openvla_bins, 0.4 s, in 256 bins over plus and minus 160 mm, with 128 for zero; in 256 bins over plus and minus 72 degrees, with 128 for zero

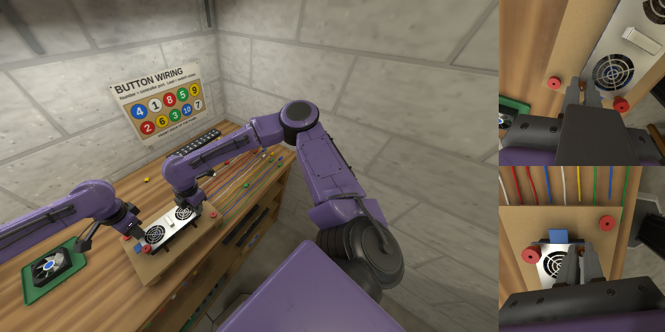R -189 156 597, 0 69 72, 85 38 -36, 12. L -364 217 539, 0 69 73, 89 34 -32, 12. Base. Camera 630, 0 -69 -72

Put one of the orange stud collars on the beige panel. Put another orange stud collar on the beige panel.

128 118 118 128 128 128 0 128 119 118 128 128 128 1 128 128 128
